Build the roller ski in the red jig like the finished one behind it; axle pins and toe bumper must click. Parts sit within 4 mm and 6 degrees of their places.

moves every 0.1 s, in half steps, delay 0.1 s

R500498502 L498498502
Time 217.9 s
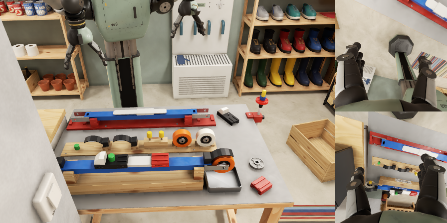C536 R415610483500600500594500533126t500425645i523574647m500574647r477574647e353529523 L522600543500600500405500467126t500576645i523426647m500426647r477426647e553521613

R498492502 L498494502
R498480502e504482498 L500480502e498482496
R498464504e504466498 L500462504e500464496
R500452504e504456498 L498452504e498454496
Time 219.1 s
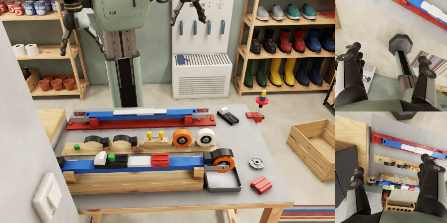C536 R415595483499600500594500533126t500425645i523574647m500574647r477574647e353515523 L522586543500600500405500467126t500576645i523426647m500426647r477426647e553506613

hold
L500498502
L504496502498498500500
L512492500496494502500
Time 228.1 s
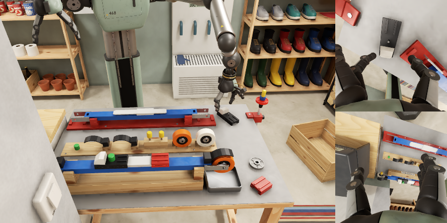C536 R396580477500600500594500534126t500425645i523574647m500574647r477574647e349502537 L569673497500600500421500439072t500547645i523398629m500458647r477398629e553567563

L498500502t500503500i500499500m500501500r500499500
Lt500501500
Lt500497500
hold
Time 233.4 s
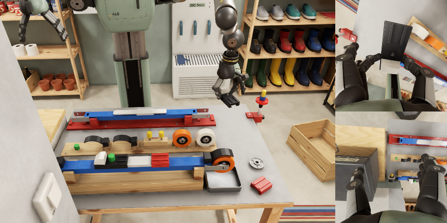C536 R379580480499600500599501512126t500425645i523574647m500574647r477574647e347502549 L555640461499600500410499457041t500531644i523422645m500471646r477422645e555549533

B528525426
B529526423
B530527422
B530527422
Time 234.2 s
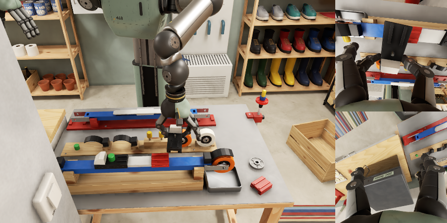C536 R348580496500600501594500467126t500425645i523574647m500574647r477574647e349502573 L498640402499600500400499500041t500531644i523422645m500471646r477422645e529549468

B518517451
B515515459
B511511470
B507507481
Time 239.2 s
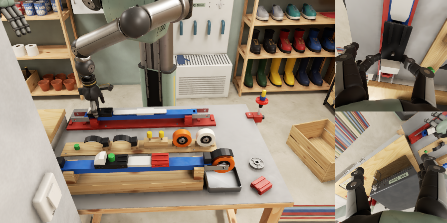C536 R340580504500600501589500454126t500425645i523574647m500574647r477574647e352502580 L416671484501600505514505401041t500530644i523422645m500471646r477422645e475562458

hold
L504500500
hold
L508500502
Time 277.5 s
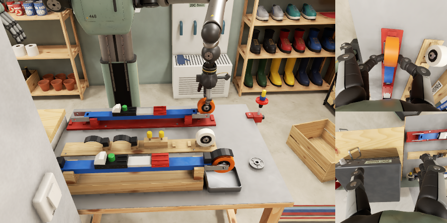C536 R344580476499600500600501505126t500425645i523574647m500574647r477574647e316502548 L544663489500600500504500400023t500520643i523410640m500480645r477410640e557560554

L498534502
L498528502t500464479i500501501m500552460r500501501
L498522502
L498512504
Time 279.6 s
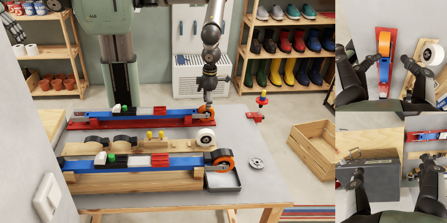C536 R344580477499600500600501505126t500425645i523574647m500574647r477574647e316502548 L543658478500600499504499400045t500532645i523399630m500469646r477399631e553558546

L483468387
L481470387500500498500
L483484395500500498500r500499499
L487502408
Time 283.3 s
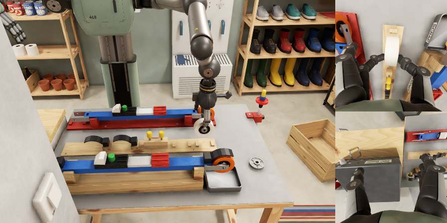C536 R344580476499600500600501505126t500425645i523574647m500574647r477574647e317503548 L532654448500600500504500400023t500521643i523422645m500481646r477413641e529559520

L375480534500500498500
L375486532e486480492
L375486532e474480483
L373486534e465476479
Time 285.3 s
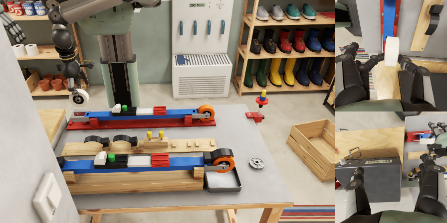C536 R343580476500600500600500505126t500425645i523574647m500574647r477574647e317502548 L395643482500600500504500400023t500521643i523422645m500481646r477418644e458548508

L478556507
L500540502
L506522502
L504510502
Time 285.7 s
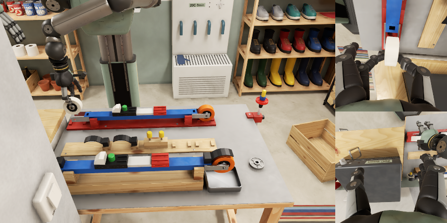C536 R343580476500600501600500505126t500425645i523574647m500574647r477574647e317502548 L390655483500600500504500400023t500521643i523422645m500481646r477418644e454554507

L502504504
hold
hold
hold
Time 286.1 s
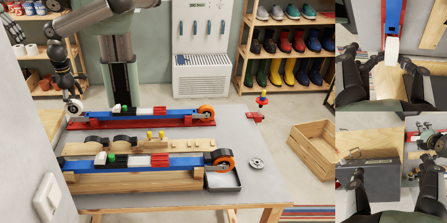C536 R343580476500600500600500505126t500425645i523574647m500574647r477574647e316502548 L390656483500600500504500400023t500521643i523422645m500481646r477418644e454555507

hold
hold
hold
hold
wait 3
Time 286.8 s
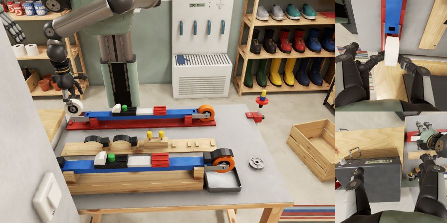C536 R343580476500600500600500505126t500425645i523574647m500574647r477574647e317502548 L390656483500600500504500400023t500521643i523422645m500481646r477418644e454555507

L504500502
hold
L504498502
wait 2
L498506506
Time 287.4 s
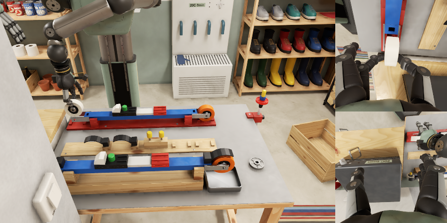C536 R343580476500600500600500505126t500425645i523574647m500574647r477574647e317502548 L390656483500600500504500400023t500521643i523422645m500481646r477418644e454555507

L496516510
L498526508
L500532504
L502536504
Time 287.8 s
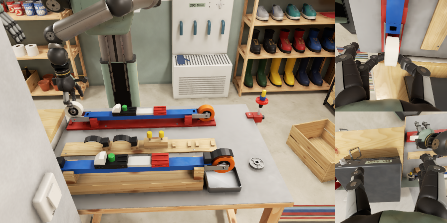C536 R343580476500600500600500505126t500425645i523574647m500574647r477574647e317502548 L389662484500600500504500400023t500521643i523422645m500481646r477418644e452559507

L502534502
L502530502t500467483m500549465
L504524502
L504512504
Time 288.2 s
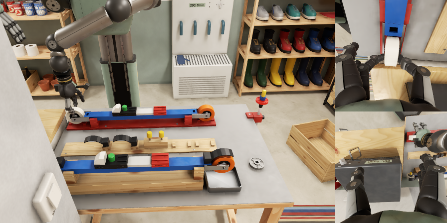C536 R343580476500600500600500505126t500425645i523574647m500574647r477574647e317502548 L389669484500600500504500400023t500521643i523422645m500481646r477418644e451564507

hold
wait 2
L502500502t500482493m500528487
Lt500500501m500501500
Lt500501500m500500501
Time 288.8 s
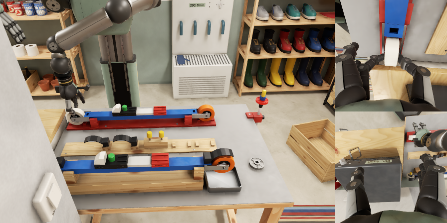C536 R343580476500600500600500505126t500425645i523574647m500574647r477574647e317502548 L389669484500600499504499400026t500523644i523422645m500479646r477418644e451564507

Lm500501500
L502502502t500500499m500500499
Lt500500499i500498499m500499499r500499499
Lt500504500i500497499m500495500r500497499
L502496504t500509500i500487493m500491500r500489493
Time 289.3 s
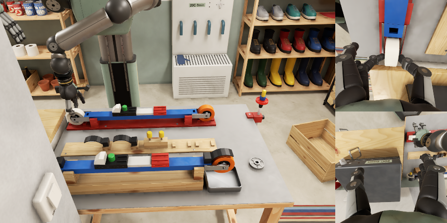C536 R343580476500600501600500505126t500425645i523574647m500574647r477574647e317502548 L389670484500600500504500400029t500524644i523421644m500478646r477417643e451564507

L502482504t500510501i500483490r500486490
L506466500t500507501i500484490m500496500r500488491
L520454485t500502501i500488491r500490492
L541452465500502498500t500502501i500493494m500497501
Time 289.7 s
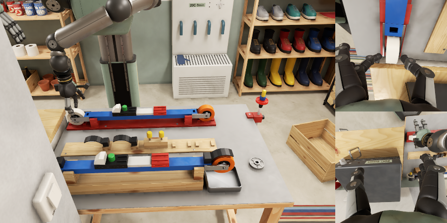C536 R343580476500600500600500505126t500425645i523574647m500574647r477574647e317502548 L390665484500600499504499400045t500533644i523404634m500470646r477403634e454560507

L562468442i500496496r500496497
L580490426502500496500i500497498
L588502421t500501500r500499499e526496495
L586502421500500498500
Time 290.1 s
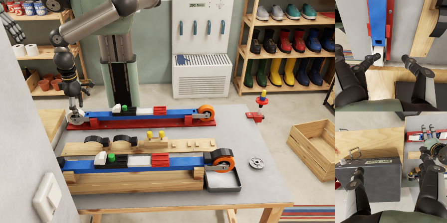C536 R343580476500600500600500505126t500425645i523574647m500574647r477574647e317502548 L404660470502600500504500400049t500534645i523397629m500468647r477398629e461557505

L588500419498500496500
L586502421r500497497
L582502422500500498500
L574506430500500498500e486538500
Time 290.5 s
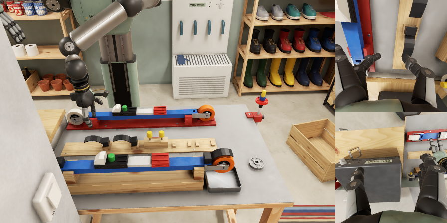C536 R343580476500600500600500505126t500425645i523574647m500574647r477574647e316502548 L423661451504600500504500400050t500535645i523397629m500468647r477400632e464559504

L551516453e482544499
Re504502494 L527526481e482538501
L508524498498500498500
L502516504
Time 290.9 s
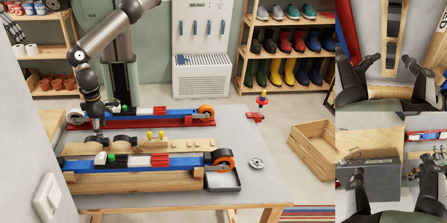C536 R343580476500600501600500505126t500425645i523574647m500574647r477574647e316503548 L433666442505600501503500400050t500535645i523397629m500468647r477400631e462566504

L502506504
hold
hold
hold
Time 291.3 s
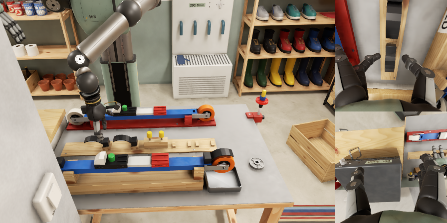C536 R343580476500600500600500505126t500425645i523574647m500574647r477574647e316502548 L432667442506600500503500400050t500535645i523397629m500468647r477400631e461566505

hold
hold
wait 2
L504498506
hold
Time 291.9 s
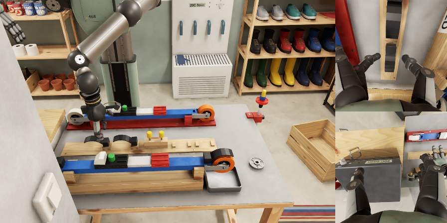C536 R343580476500600500600500505126t500425645i523574647m500574647r477574647e316502548 L432667442506600500503500400050t500535645i523397629m500468647r477400631e462566504

hold
hold
L502524504t500496500m500504500r500498498
L504550506t500493500m500508500e482556505
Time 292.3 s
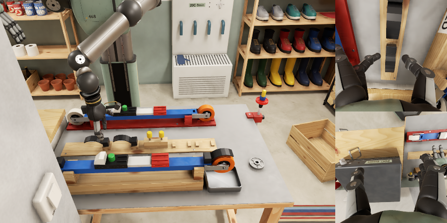C536 R343580476500600500600500505126t500425645i523574647m500574647r477574647e316502548 L433667442506600500504500400049t500535645i523397629m500468647r477400631e461568505

L502560506500500502500t500490500m500511500e478564505
L504552504t500489500m500506500e476552507
L502528504t500494500m500506500e480532505
L502508504m500502500e486516502
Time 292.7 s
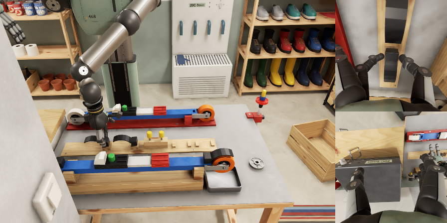C536 R343580476500600501600500505126t500425645i523574647m500574647r477574647e316502548 L433680443506600500504500400031t500525645i523397629m500477647r477400632e458578506

Lt500487495i500502501m500522491r500499499e494506502
Lt500474488i500505504m500539479r500502501
Lt500470485i500506505m500543474r500505504
Lt500473487i500506505m500540477r500506504
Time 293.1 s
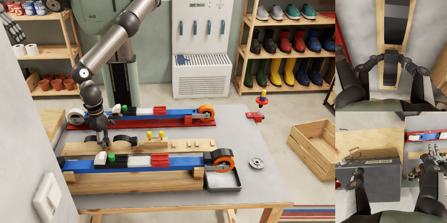C536 R343580476500600500600500505126t500425645i523574647m500574647r477574647e316502548 L433680443505600500504500400026t500523644i523401632m500480646r477404635e458578506

Lt500473488i500506505m500541477r500504503
Li500507505m500542476r500502501
R502498504 L504496506t500472487i500507504
L504484506i500506504r500499500
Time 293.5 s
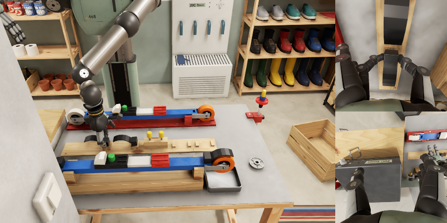C536 R343580476500600501600500505126t500425645i523574647m500574647r477574647e316502548 L433680443506600500504500400025t500522644i523409638m500479646r477412641e459578506

L504468506i500507504
L502442508t500473488i500507504
L496422514i500505503r500501500
L477426541i500504502r500503502
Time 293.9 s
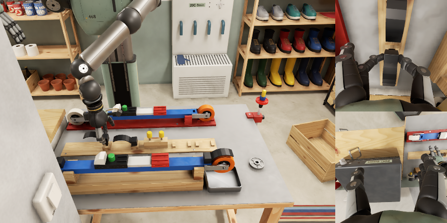C536 R343580476500600501600500505126t500425645i523574647m500574647r477574647e316502548 L432671443505600500504500400025t500522644i523417643m500479646r477412640e464569504

L458440573502498502500r500504502
L445460590
L437476596500500504500e514478500
L435484598i500501500r500503501e506486500
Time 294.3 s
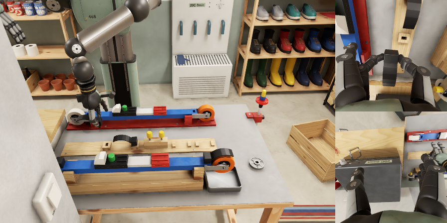C536 R343580476500600501600500505126t500425645i523574647m500574647r477574647e316502548 L422660459504600500504500400025t500522644i523420644m500479646r477416642e471560504

L435484596500500504500r500504502e494482502
L439488594502500504500i500502501r500504502e482480503
L445492586502500504500e478490503
L462506559e482506501
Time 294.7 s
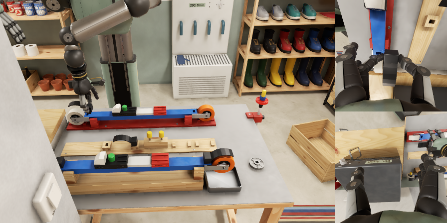C536 R343580476500600501600500505126t500425645i523574647m500574647r477574647e316502548 L408657479501600500504500400025t500522644i523421645m500479646r477420644e469556504

L483522530e486518500
L498522508r500502501e490514500
L502516502
L504508502
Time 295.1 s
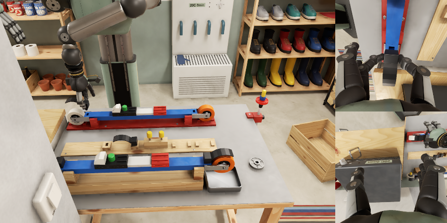C536 R343580476500600500600500505126t500425645i523574647m500574647r477574647e316502548 L404661484501600500505500400025t500522644i523422645m500479646r477421645e467558504

L502502502
hold
hold
hold
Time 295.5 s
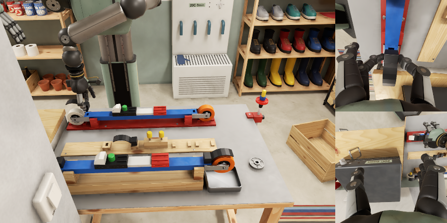C536 R343580476500600500600500505126t500425645i523574647m500574647r477574647e316502548 L404662484500600500504500400025t500522644i523422645m500479646r477422645e467559504

hold
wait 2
L502498504
hold
hold
